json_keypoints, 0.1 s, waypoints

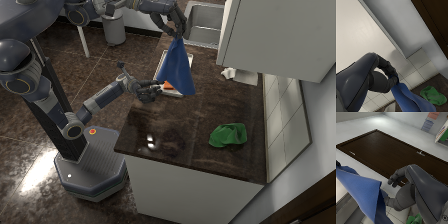R 505 -47 1123, 92 8 39, 0 -98 19, 31, tips 15 23 124, 24 70 125, 6 70 125, -10 40 66, -21 39 59. L 558 -40 1353, 57 -3 -82, -82 5 -58, 0, tips 16 -44 122, 23 -54 125, 7 -55 125, -10 -43 56, -22 -42 51. Base. Camera 658 -655 1761, -11 61 -79, 97 23 3
{"right": {"points": [395.2, -56.4, 1076.3, 505.2, -21.9, 1118.5, 505.2, -72.4, 1128.4], "thumb": [14.6, 23.3, 124.3], "index": [23.5, 69.6, 125.5], "middle": [6.4, 69.8, 125.2], "ring": [-9.8, 40.1, 65.8], "little": [-21.5, 38.7, 59.4]}, "left": {"points": [488.8, -36.3, 1451.2, 549.6, -39.8, 1347.3, 565.9, -40.8, 1358.9], "thumb": [16.3, -44.1, 121.8], "index": [22.8, -54.0, 124.6], "middle": [6.6, -55.1, 124.5], "ring": [-10.0, -43.2, 55.8], "little": [-21.9, -41.8, 50.9]}, "base": [0.0, 0.0, 0.000]}

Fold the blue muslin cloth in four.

{"right": {"points": [395.8, -58.1, 1077.6, 505.5, -22.4, 1119.4, 506.0, -73.0, 1129.5], "thumb": [14.6, 24.1, 124.3], "index": [23.6, 69.5, 125.5], "middle": [6.3, 69.9, 125.2], "ring": [-9.8, 40.1, 65.6], "little": [-20.6, 38.8, 58.9]}, "left": {"points": [488.7, -37.1, 1451.3, 549.4, -40.6, 1347.4, 565.8, -41.5, 1358.9], "thumb": [17.0, -51.8, 118.5], "index": [21.7, -48.5, 122.5], "middle": [5.6, -50.3, 121.9], "ring": [-10.1, -43.5, 55.6], "little": [-21.2, -40.9, 51.6]}, "base": [0.3, 0.1, 0.000]}
